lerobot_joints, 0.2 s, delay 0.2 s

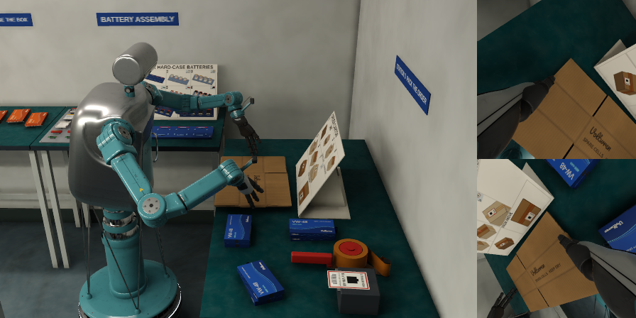R joints 52 46 -31 98 93 -74 112, 550 -156 137, 3 100 -9, 31 -9 -95, 34, tips 55 104 74, 27 143 97, 4 163 87. L joints 53 52 -35 103 79 -78 119, 551 213 96, 14 -90 -41, -29 -43 85, 32, tips 56 -104 74, 27 -143 97, 5 -157 97. Torso joints 221. Base. Camera 583 -1880 1066, -3 89 -45, 100 3 -1
{"right_j1.pos": 51.9, "right_j2.pos": 45.8, "right_j3.pos": -30.6, "right_j4.pos": 98.3, "right_j5.pos": 93.2, "right_j6.pos": -73.8, "right_j7.pos": 112.3, "right_grip.pos": 36, "right_thumb_x.pos": 55.4, "right_thumb_y.pos": 104.1, "right_thumb_z.pos": 74.4, "right_index_x.pos": 26.6, "right_index_y.pos": 143.4, "right_index_z.pos": 96.7, "right_middle_x.pos": 3.9, "right_middle_y.pos": 163.3, "right_middle_z.pos": 87.3, "left_j1.pos": 53.4, "left_j2.pos": 52.1, "left_j3.pos": -34.7, "left_j4.pos": 103.1, "left_j5.pos": 78.9, "left_j6.pos": -78.3, "left_j7.pos": 119.3, "left_grip.pos": 33, "left_thumb_x.pos": 55.7, "left_thumb_y.pos": -103.5, "left_thumb_z.pos": 74.5, "left_index_x.pos": 26.6, "left_index_y.pos": -143.4, "left_index_z.pos": 96.7, "left_middle_x.pos": 5.0, "left_middle_y.pos": -157.2, "left_middle_z.pos": 97.4, "t1.pos": 221.3, "forward.pos": 0.0, "left.pos": 0.0, "turn_left.pos": 0.0}

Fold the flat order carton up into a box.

{"right_j1.pos": 52.6, "right_j2.pos": 48.0, "right_j3.pos": -30.7, "right_j4.pos": 106.9, "right_j5.pos": 88.9, "right_j6.pos": -72.5, "right_j7.pos": 118.7, "right_grip.pos": 18, "right_thumb_x.pos": 55.4, "right_thumb_y.pos": 104.1, "right_thumb_z.pos": 74.4, "right_index_x.pos": 26.8, "right_index_y.pos": 143.8, "right_index_z.pos": 96.8, "right_middle_x.pos": 5.4, "right_middle_y.pos": 140.8, "right_middle_z.pos": 113.9, "left_j1.pos": 52.0, "left_j2.pos": 52.2, "left_j3.pos": -33.8, "left_j4.pos": 101.6, "left_j5.pos": 81.4, "left_j6.pos": -77.0, "left_j7.pos": 116.9, "left_grip.pos": 30, "left_thumb_x.pos": 55.7, "left_thumb_y.pos": -103.5, "left_thumb_z.pos": 74.5, "left_index_x.pos": 26.8, "left_index_y.pos": -143.8, "left_index_z.pos": 96.8, "left_middle_x.pos": 3.0, "left_middle_y.pos": -149.0, "left_middle_z.pos": 106.2, "t1.pos": 221.0, "forward.pos": 0.0, "left.pos": -0.2, "turn_left.pos": 0.0}
